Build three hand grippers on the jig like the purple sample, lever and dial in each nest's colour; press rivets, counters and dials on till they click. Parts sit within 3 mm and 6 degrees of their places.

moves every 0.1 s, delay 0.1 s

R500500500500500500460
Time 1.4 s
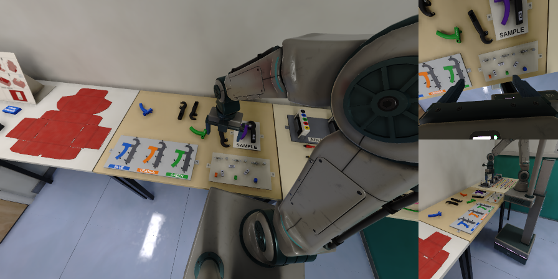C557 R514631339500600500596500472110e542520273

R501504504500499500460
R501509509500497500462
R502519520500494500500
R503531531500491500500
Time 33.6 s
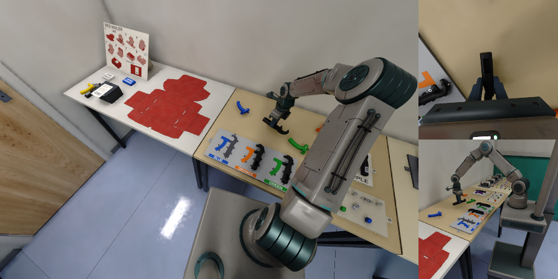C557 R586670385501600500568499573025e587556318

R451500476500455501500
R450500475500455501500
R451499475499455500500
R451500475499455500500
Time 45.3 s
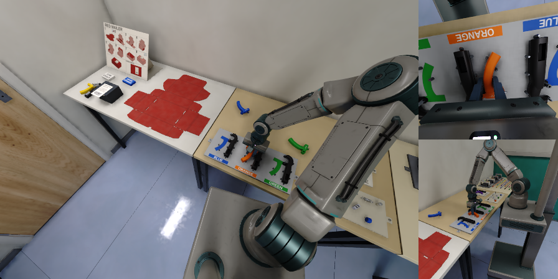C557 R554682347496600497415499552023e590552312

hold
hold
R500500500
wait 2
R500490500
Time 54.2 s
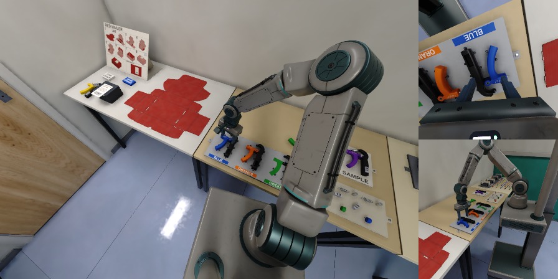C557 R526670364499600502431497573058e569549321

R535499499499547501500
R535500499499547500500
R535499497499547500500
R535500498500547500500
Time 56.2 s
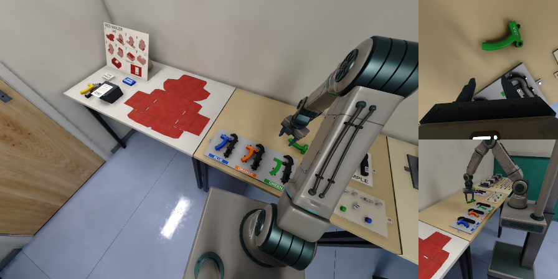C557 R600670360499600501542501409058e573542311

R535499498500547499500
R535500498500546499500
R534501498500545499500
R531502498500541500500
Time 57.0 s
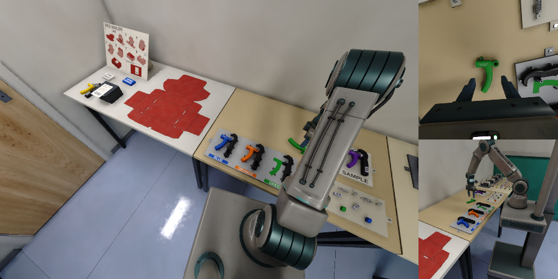C557 R622673359500600500441500419058e576550318

hold
R500500500500500500500
R500501500500500500478
R499506500
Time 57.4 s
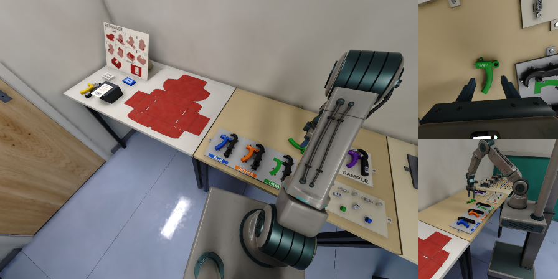C557 R623673359500600500441500420058e577551319

R499513499
R498521499
R498525499
R499522499
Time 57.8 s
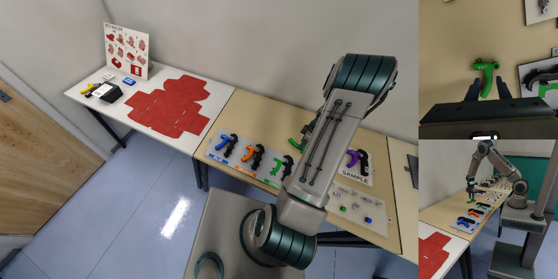C557 R622680358500600500441500420036e578553321

R500516499
R501510500
R500506500
hold
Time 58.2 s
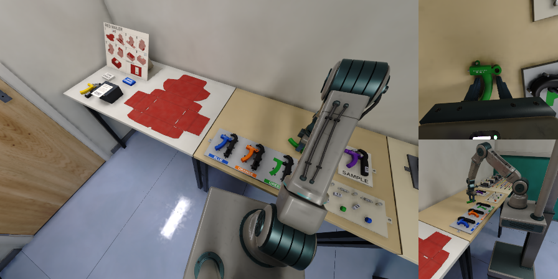C557 R622686358500600500441500420036e580557323

hold
R500500500500500500464
R500500500
hold
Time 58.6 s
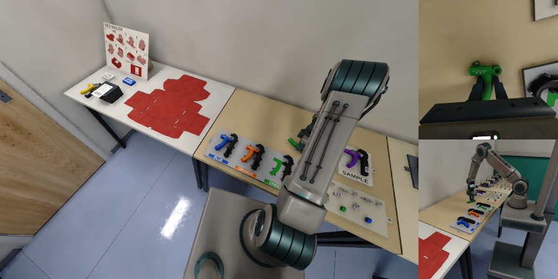C557 R622686358500600500441500420021e580558323

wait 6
R500500499
hold
hold
hold
R499489500e500492494
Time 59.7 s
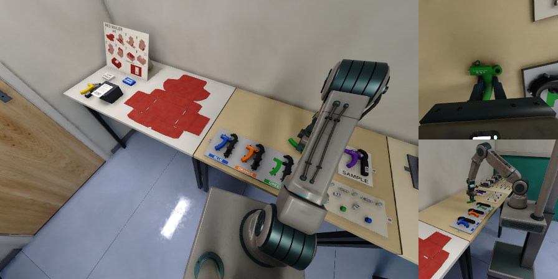C557 R622686358500600500441500420021e580558323

R498477499500498500500e496484489
R492464493500488500500
R483460486500476500500
R473470479500465501500
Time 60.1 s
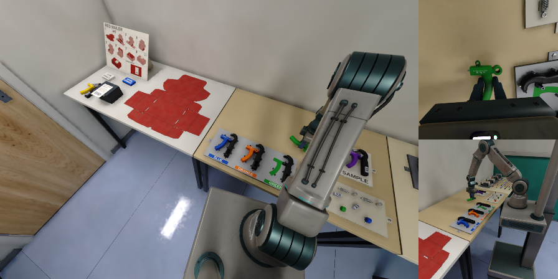C557 R620676356500600500451501413021e578552319

R468486473499456501500
R466497472499452500500
R464500472499451500500
R464500471499451501500
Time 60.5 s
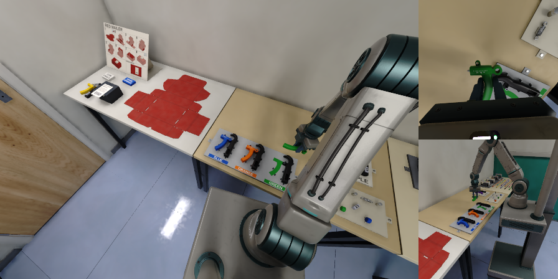C557 R604670344501600500521500402021e575538304

R464500472499451501500
R466502473499453501500
R468504475500457500500
R478510482500470500500
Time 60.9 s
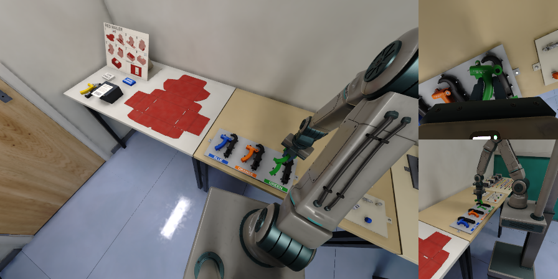C557 R592670334500600500573500432021e574534298

R489514491500484500500
R496511497499494501500
R499504499
R500500499500500500500
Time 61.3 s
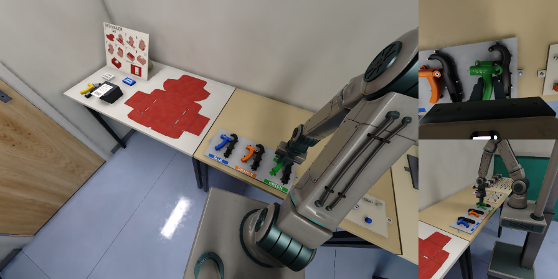C557 R587675330500600500587500450021e574534299

hold
R500501501
R501507500501500500500
R501514500502500499500
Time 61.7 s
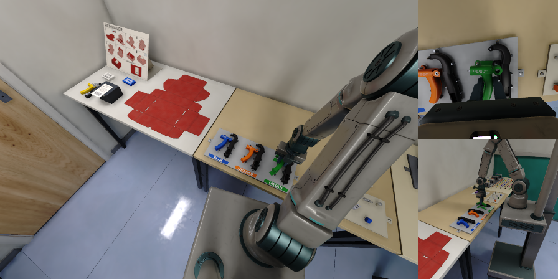C557 R587675330500600500587500450021e575535299

R501515500
R500513500
R500511500
R500509500
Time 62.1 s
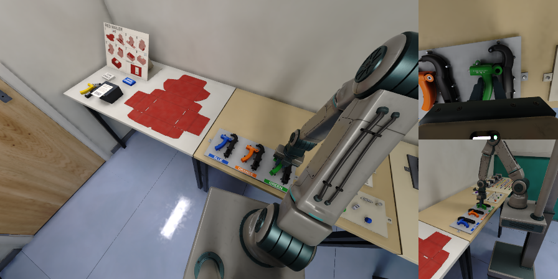C557 R587681330501600502587500450021e576538304

R500505500
hold
R500500500
hold
R500500500500499500510
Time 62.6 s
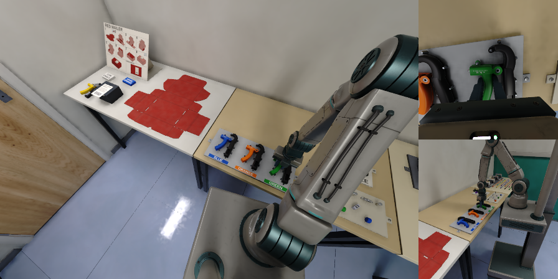C557 R587683330501600502587500450021e577540306

R500500500500499500507
hold
hold
hold
hold
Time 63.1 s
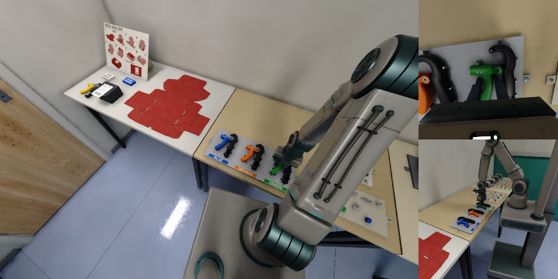C557 R587683330501600502587500451028e577540306

R500491500
R502481499500502500504
R513471494500511500500
R528468488500521501500
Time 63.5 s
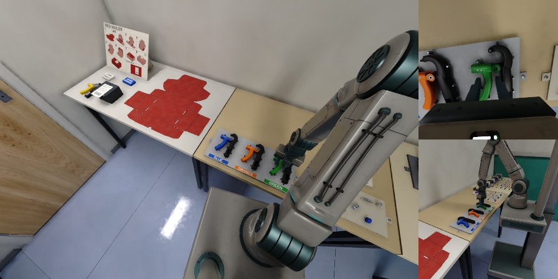C557 R588678330501600502586500449032e576537303

R544477482500533501500
R554490477500541501500
R559499475499545501500
R560501475499546500500
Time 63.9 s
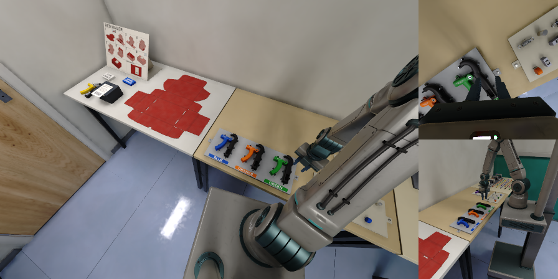C557 R607670322500600501550501414032e579532292

R560500475500546500500
R559500475500545500500
R557502476500543499500
R551506479499539499500e523516502
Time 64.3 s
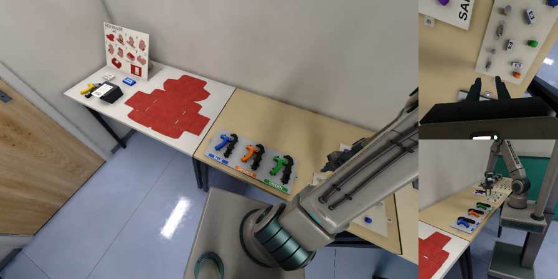C557 R632670311499600501486501401032e589536290

R534511486499526500500
R517514492500512500500
R505510498500503499500
R500504500
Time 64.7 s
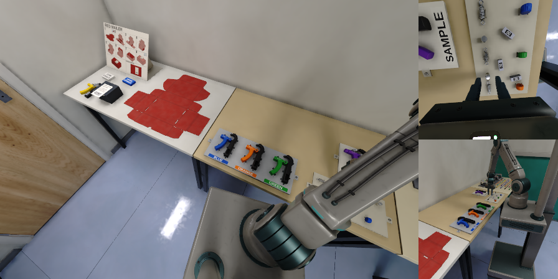C557 R645675306499600500455500411032e598542291

hold
R499500500500500500500
R499501500500500500491
R499506501
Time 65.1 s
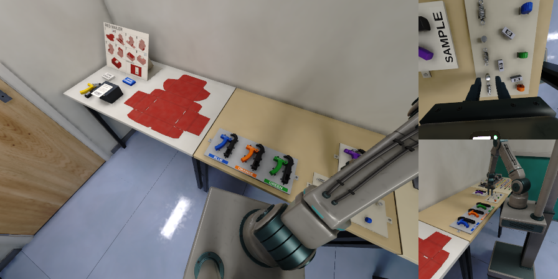C557 R644675306500600500454500411029e598543291

R498511502
R498514502501500500500
R499513501
R499510500
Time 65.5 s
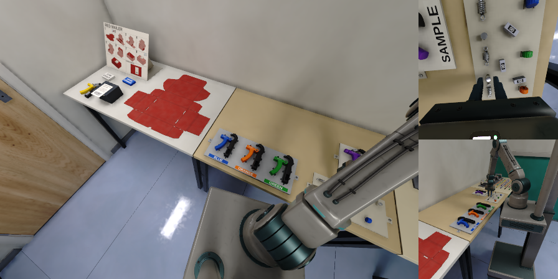C557 R644680307500600501455501411023e600545292

R500506501
hold
hold
R500500500500500500477
hold
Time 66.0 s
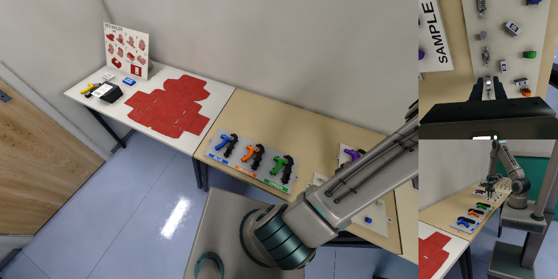C557 R644682307500600501455501411023e602547293

hold
hold
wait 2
R500490500
R497480501
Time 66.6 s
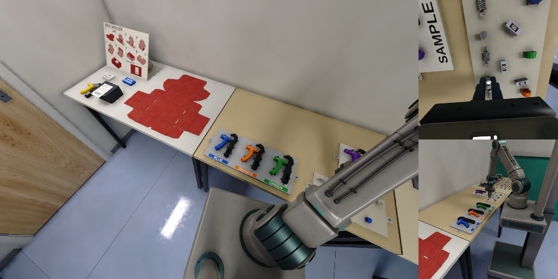C557 R644682307500600501455501411012e602547293

R484472509
R467471517
R452480526
R443492530
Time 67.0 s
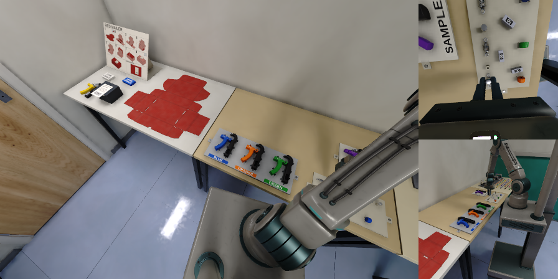C557 R637672310500600501455501411012e592539292

R440499533
R439500533
R438500533500501500500
R438500533
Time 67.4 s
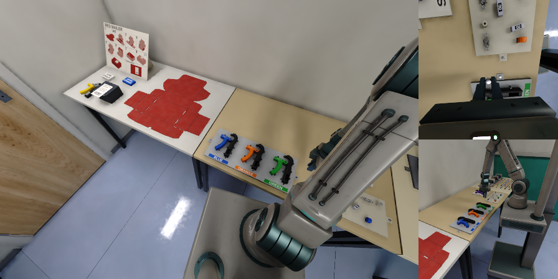C557 R612670323500600500455500411012e576535298

R439501533
R439501533
R439500533
R439500533501500501500
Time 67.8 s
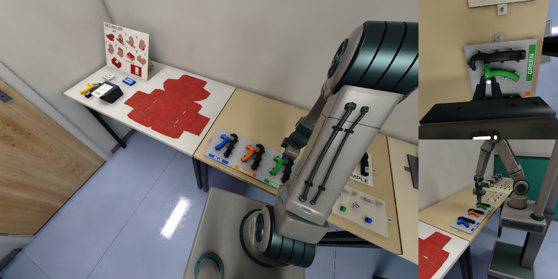C557 R586670337501600500454500411012e559534305

R439500533
R439500534
R438500534e464508509
R438500533e465509508
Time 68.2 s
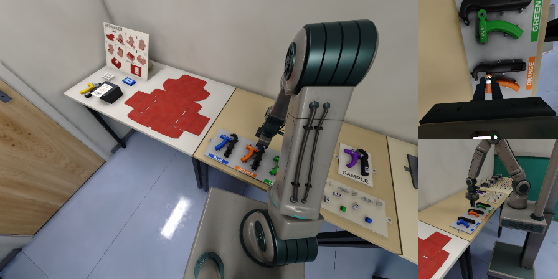C557 R560670351500600500454500411012e543536309

R441500531e466511508
R446500529e468512507
R459500522e477510505
R473500514e486506503
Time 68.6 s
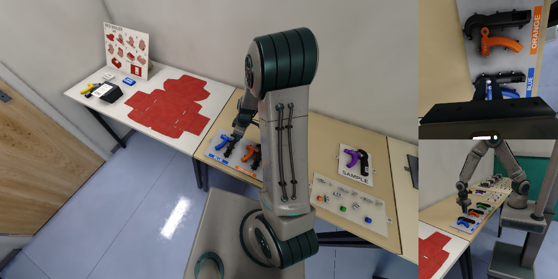C557 R535670364500600500454500411012e528540313

R488500507
hold
hold
hold
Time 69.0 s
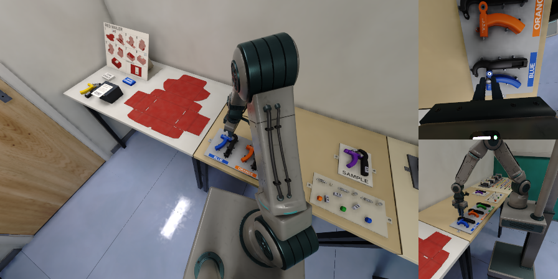C557 R528670368500600500454500411012e524542314

hold
R500507498
R499514497
R500517498
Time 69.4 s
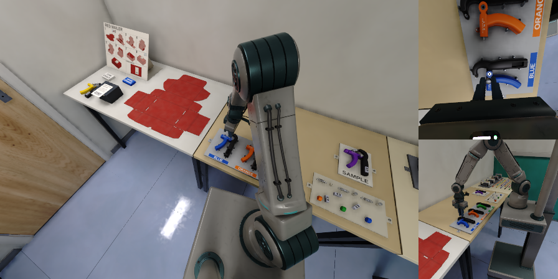C557 R528671368500600500454500411012e524543314

R500514499
R501511499
R500509499
R500505500
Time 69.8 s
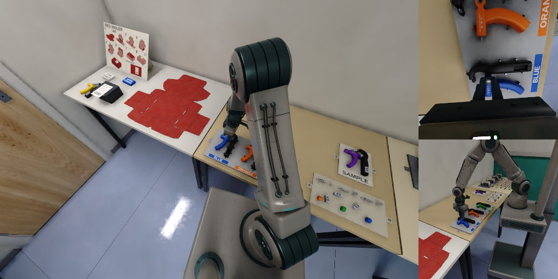C557 R528677367500600500454500411012e524546317

hold
hold
hold
R500501500500500499510
R500501500500500499507
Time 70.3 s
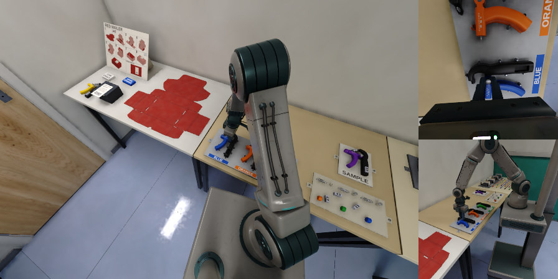C557 R528679367500600500454500411012e524547318

R500501500500500500500
hold
hold
hold
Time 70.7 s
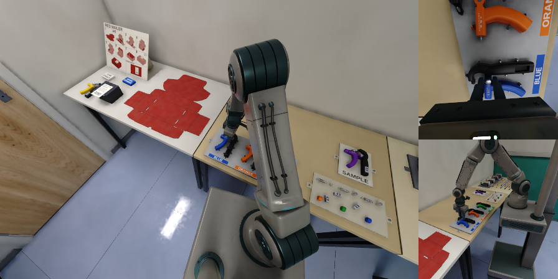C557 R528679367500600500454500411019e523547318

R500499500
R500494500
R500490500
R500491500
hold
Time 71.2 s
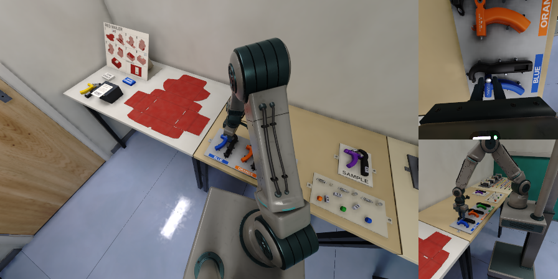C557 R528677367500600500454500411019e524546317

R500499500
R500500500500500500488
hold
hold
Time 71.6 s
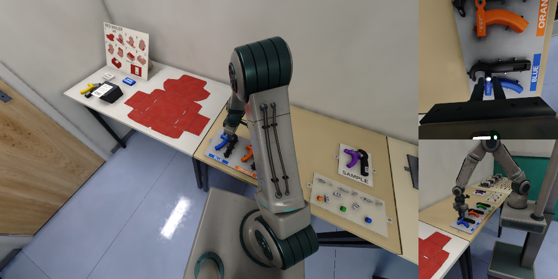C557 R528676367500600500454500411006e524545316

hold
hold
R501502500
R501505500
R500504500
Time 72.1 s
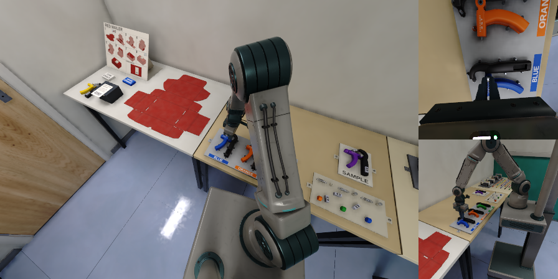C557 R528676367500600500454500411004e524545317

hold
hold
R500505500
R500508500
